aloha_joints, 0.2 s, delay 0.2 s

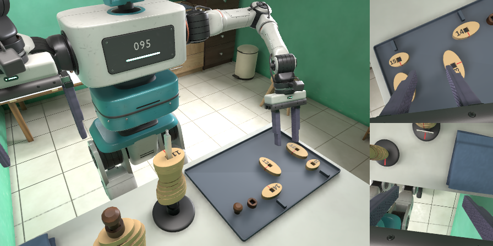R joints -9 120 37 126 -51 92 -131, 300 -290 357, 0 0 -100, 0 -100 0, 128. L joints 103 96 -122 125 -110 52 18, 396 386 104, 39 -12 -91, -29 -96 0, 58. Torso joints 369. Base. Camera 750 -251 672, -68 42 -60, 54 84 -2
[1.792, 1.676, -2.122, 2.188, -1.913, 0.907, 0.310, 0.46, -0.151, 2.087, 0.645, 2.197, -0.891, 1.604, -2.292, 1.00, 0.369, 0.000, 0.000, 0.000]

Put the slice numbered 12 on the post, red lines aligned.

[1.706, 1.683, -2.158, 2.010, -1.991, 0.781, 0.461, 0.46, -0.151, 2.087, 0.644, 2.197, -0.891, 1.604, -2.293, 1.00, 0.369, 0.000, 0.000, 0.000]
